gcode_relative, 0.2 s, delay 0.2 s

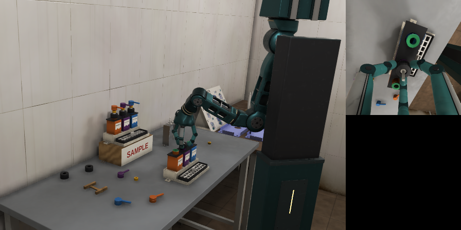R 205 335 140, 0 -1 -100, -85 -53 1, 35, tips 0 -27 152, 23 13 153, -22 12 153. Base. Camera -1226 787 702, 93 -26 -28, -25 -97 6

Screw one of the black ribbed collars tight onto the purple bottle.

G91 G1 X0.0 Y-0.2 Z-0.4 A-0.1 B0.1 C-5.5 S17.0
M100 (thumb) 0.0 7.9 -2.5
M100 (index) -9.5 -5.5 -4.3
M100 (middle) 7.6 -4.1 -5.1
